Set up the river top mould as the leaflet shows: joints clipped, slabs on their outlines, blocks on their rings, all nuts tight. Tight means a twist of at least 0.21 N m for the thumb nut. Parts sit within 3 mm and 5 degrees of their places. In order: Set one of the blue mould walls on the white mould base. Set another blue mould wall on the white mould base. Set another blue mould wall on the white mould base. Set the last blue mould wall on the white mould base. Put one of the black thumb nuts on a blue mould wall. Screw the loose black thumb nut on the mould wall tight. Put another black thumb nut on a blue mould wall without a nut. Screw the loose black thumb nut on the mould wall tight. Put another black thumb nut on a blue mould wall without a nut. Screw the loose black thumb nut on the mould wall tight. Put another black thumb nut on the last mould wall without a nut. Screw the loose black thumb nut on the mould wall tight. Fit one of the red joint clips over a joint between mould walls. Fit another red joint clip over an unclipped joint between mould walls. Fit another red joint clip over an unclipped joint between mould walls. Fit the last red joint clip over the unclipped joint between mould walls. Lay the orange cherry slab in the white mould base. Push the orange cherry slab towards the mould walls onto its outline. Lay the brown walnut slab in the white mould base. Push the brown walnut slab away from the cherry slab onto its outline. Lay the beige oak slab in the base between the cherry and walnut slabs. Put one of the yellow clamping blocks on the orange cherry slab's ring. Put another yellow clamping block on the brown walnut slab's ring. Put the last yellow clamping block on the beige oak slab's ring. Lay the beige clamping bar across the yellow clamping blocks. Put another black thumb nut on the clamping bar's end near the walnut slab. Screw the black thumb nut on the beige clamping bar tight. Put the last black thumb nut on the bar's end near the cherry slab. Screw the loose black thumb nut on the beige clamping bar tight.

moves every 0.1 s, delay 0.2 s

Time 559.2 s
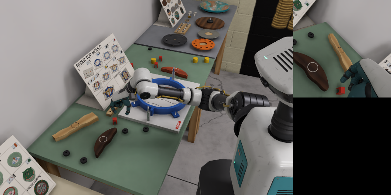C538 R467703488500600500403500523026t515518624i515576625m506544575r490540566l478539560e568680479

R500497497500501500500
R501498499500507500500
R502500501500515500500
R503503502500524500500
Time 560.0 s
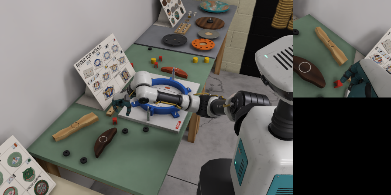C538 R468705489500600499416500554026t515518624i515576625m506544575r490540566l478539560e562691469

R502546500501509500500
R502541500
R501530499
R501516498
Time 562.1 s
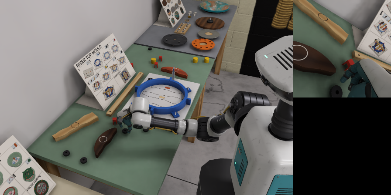C538 R469734491500600500431500572026t515518624i515576625m506544575r490540566l478539560e564703455

R501504499
R500503499
hold
hold
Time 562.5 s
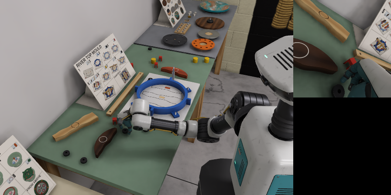C538 R470736491500600500431500572026t515518624i515576625m506544575r490540566l478539560e564704454

hold
Rt500505500i500495500
hold
Rt500505500i500495500
Rt500504500i500495500
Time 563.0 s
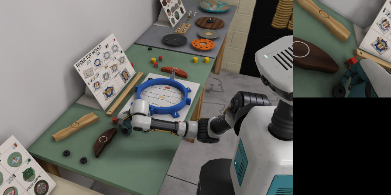C538 R469736491500600500431500572023t515521624i515574625m506544574r490540566l478539560e564704454

Rt500504500i500495500
Ri500495500
Rt500504500i500495500
Rt501500500i500499500
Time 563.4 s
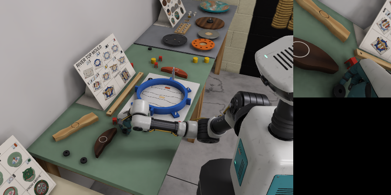C538 R469736490500600500431500572015t515525624i515568625m506544574r490540566l478539560e564704454

Rt501505499i501494499m500500499r500500499l501500499
Rt501511497i501489497m500500497r500500497l501500497
Rt501514496i502486496
Rm500500497r500500497l501500497
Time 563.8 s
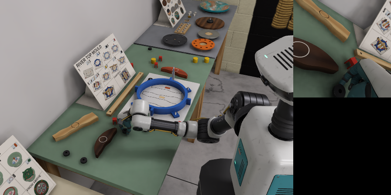C538 R469736491500600500431500572013t515527624i516566626m506544573r490540565l479539558e564704454

R501492499t501514497i502486496m500500497r500500497l501501497
R501480499m500500497
R501467503500501500500m500500497r500500497l500500498
R502457511500503500500m500500497l500500498
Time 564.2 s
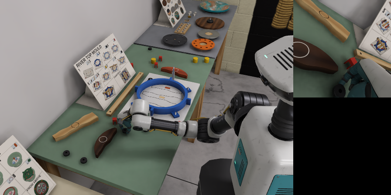C538 R470733490500600500431500572012t515528624i516565625m506544569r490540561l479540555e564703455

R505459523500505500500m500500497r500501497l500500498
R509470537500508500500
R511484547500511500500t502514496m500500497l500501499
R512493553500512500500r499501498l500501499
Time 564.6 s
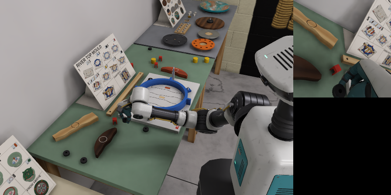C538 R471719499500600500436500577012t515528624i516565625m506544566r490541558l479540552e564695466

R512497554500513500500
R512498553500512500500m500501498r500501499l500501499
R511498551501512500500
R511498550501512500500
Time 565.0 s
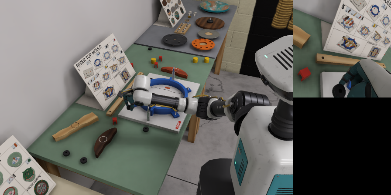C538 R476718520500600499449501586012t515528624i516565625m506544563r490542556l478541551e564686474

R509502540501510500500
R507509527501506500500
R504511513501503500500
R502506504
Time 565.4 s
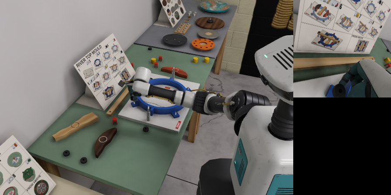C538 R479720537500600499461501592012t515528624i516565625m506545562r490542556l478541551e560683476

hold
hold
hold
R501500499
R502502499
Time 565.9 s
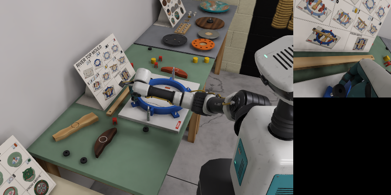C538 R480722538500600500462500593012t515528624i516565625m506545562r490542556l478541551e560683475

R502504499
R501504498
R501505498
R501504499
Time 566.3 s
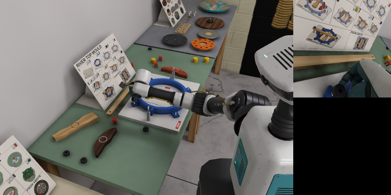C538 R480724538500600500462500593012t515528624i516565625m506545562r490542556l478541551e560684475

R501504499
R501504499
R501504498
hold
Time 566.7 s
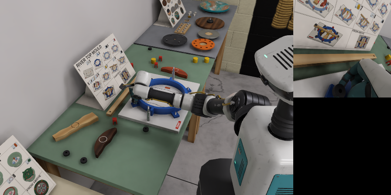C538 R480726538500600500462500593012t515528624i516565625m506545562r490542556l478541551e560685474

R501500499
R501499499
hold
Rt501513497i501487497
Rt501505499i501496499m500500501r500500501l500500501
Rt500495500i500505500m500500502r500499502l500499502
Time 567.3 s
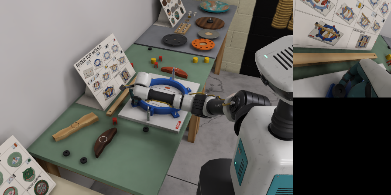C538 R480727538500600500462500593013t515528624i516566626m506545562r490542556l478541551e559685474

Rt498496500i503504500m500500503r500499503
Rt492498500i508502500l501499502
Rt486503500i513497500m500500502r500500502
Rt485507500i514493500m500499502l501500502
Rt491509500i509492500r500500502
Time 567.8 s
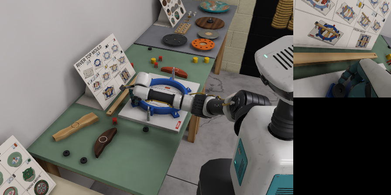C538 R480727538500600500462500593017t507525624i524569626m506545565r490541559l479540554e560685474

Rt500510500i501491499m500500502l500500501
Rt507512499i494488497
Rt510512498i492487496
Rt511507499i494491497l500500501
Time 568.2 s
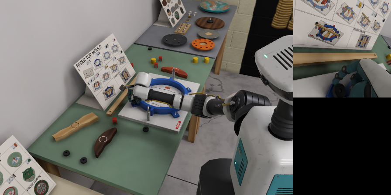C538 R480727538500600500462500593003t500534624i531559625m506545568r490541561l479540555e560685474

Ri494491497r500500501
Rt511507499i493491497m500500501
Rt512508498i492492496
Rt513509497i492491496
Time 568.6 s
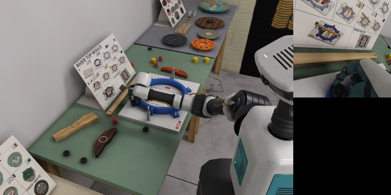C538 R480727538500600500462500593005t502532624i528560626m506545568r490541562l478540556e560685474

R501498498500501500500t514510497i493490496
Rt513512496i494489496
Rt511513496i495488496
Rt510514496
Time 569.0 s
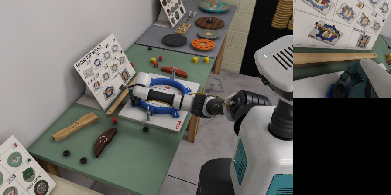C538 R480727538500600500463500593012t510528625i519565626m506545569r490541562l478540556e559686473

Rt504500500i498501500
Rt502497500i499504500
Rt500496500i500504500
Rt495498500i505502500
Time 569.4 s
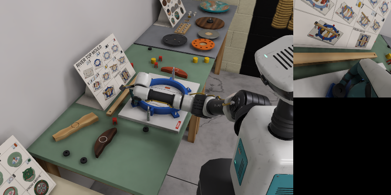C538 R480727538500600500463500593016t516526625i515568626m506545569r490541562l478540556e560686473

Rt488501500i512498500
Rt484506500i516493500
Rt486508499i513492499
Rt495510499i505491499
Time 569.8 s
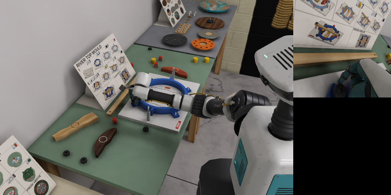C538 R480727538500600500463500593014t502527625i529566626m506545569r490541562l478540556e559686473

R501498499t504512499i497489498
Rt510513499i493487497
Rt511508500i493490498
Rt511508499i493491497
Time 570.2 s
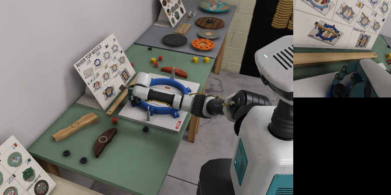C538 R480727538500600500463500593003t500534624i531559625m506545569r490541562l478540556e559686473

Rt512508499
Rt512509498i493491496
Rt513510497i493491495
Rt512510497i492490496
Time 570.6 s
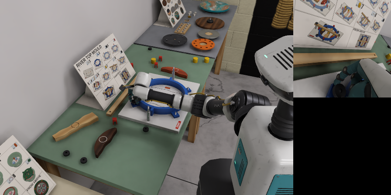C538 R480727538500600500463500593007t504531625i527562626m506545569r490541562l478540556e559686474

Rt512512496i493489496
Rt510513496i494488496
Rt509514496
Rt503500500i497500500
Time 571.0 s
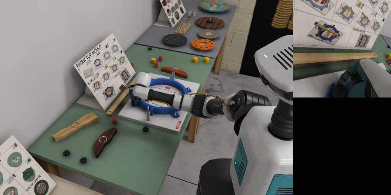C538 R480727538500600500463500593012t514528625i517565626m506545569r490541562l478540556e559686473

Rt501497499i498503500
Rt501495499i499504500
Rt497497499i502503499
Rt490499500i509500500
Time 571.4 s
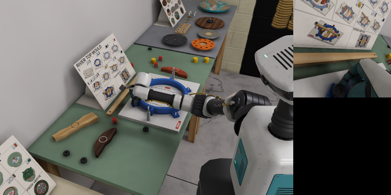C538 R480727538500600500463500593016t516525624i515568626m506545569r490541562l478540556e559686473

Rt484505500i515496500
Rt484508500i515492500
Rt491509500i508491499
Rt501510500i500490499
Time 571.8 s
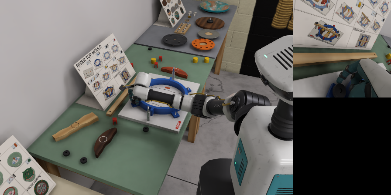C538 R480727538500600500463500593011t499529624i531564626m506545569r490541562l478540556e559686473

Rt509512499i494488497
Rt510512499i493488497
Rt511507499i494491497
Ri494492497
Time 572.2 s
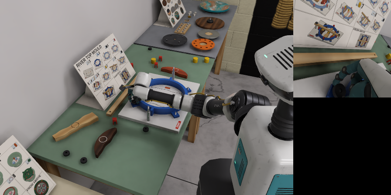C538 R480727538500600500463500593002t501535624i530559625m506545569r490541562l478540556e559686473

Rt512507499i493492497
Rt512508498i493492496
Rt513509497i493491496
Rt513510497i493490496
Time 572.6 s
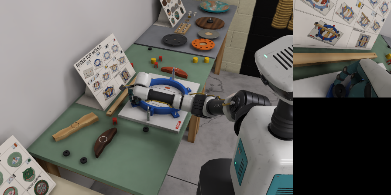C538 R480727538500600500463500593008t505531625i525563626m506545569r490541562l478540556e559686473

Rt512511496i493489496
Rt511512496i495488496
hold
Rt503498500i498502500
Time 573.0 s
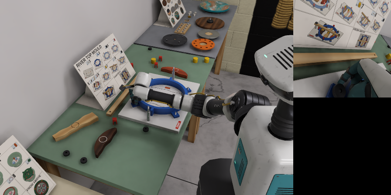C538 R480727538500600500463500593012t515528625i516565626m506545569r490541562l478540556e559686473

Rt502496500i499505500
Rt499496500i500504500
Rt493498500i506502500
Rt486502500i513498500
